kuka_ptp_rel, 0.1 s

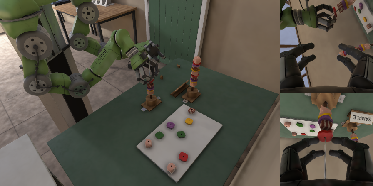R joints -45 -21 66 85 6 -128 0, 492 -10 178, 67 -22 -71, 31 95 0, 28, tips 18 -24 132, 18 20 130, -18 14 129, -18 -13 129. L joints 37 -32 71 51 151 -126 -78, 463 189 214, 41 -87 28, 62 4 -79, 60, tips 18 38 139, 18 -38 138, -18 -38 138, -18 38 139. Torso joints 590. Base. Camera 649 -670 670, -26 72 -65, 96 28 -7

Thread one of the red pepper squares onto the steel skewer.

R: PTP_REL {A1 0.02, A2 -0.21, A3 -0.40, A4 0.07, A5 -0.35, A6 0.69, A7 -0.09}
R: GRIP(12.8)
L: GRIP(60.1)
